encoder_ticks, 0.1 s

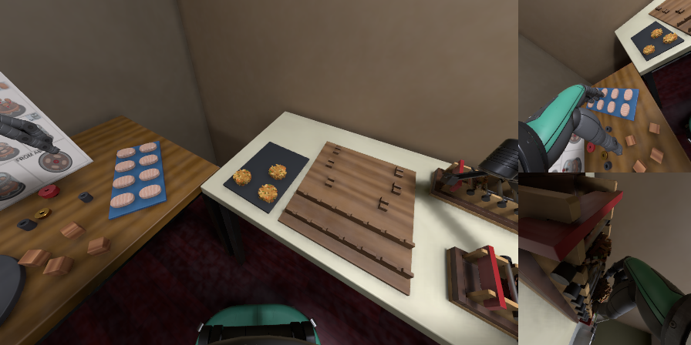R joints 69 94 -78 101 24 -90 39, 349 -690 78, -57 -64 -51, 75 -66 0, 32, tips 16 14 124, 15 78 126, 6 44 67, -10 42 59, -22 40 53. L joints 70 123 -48 126 125 -60 -20, 346 394 220, 0 -1 -100, -90 43 0, 96, tips 15 12 123, 21 -106 124, 4 -106 125, -13 -107 122, -28 -104 102. Torso joints 233. Base. Camera 144 -3 423, 67 -2 -74, -3 -100 0
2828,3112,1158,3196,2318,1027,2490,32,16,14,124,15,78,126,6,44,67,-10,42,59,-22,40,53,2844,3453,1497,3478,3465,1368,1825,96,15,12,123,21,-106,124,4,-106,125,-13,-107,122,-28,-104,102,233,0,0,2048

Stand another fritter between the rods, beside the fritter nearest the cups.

2828,3112,1158,3195,2319,1027,2491,17,16,19,124,16,74,125,6,44,67,-10,42,59,-21,40,53,2844,3453,1497,3478,3465,1368,1825,96,15,12,123,21,-106,124,4,-106,125,-13,-107,122,-28,-104,102,233,0,0,2048
